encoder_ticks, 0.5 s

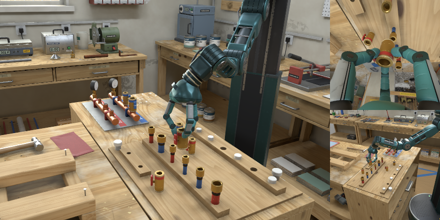R joints -4 54 57 -35 -87 -101, 716 -9 172, 28 9 -96, -26 97 2, 28, tips 0 -20 151, 20 11 151, -20 12 151. Torso joints 727. Base. Camera 1513 369 594, -81 -45 -37, -49 87 3
2003,2665,2700,1647,1054,904,28,0,-20,151,20,11,151,-20,12,151,727,0,0,2048

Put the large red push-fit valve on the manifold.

2149,2671,2727,1690,1066,800,13,0,13,130,-18,-13,119,17,-10,122,727,0,0,2048
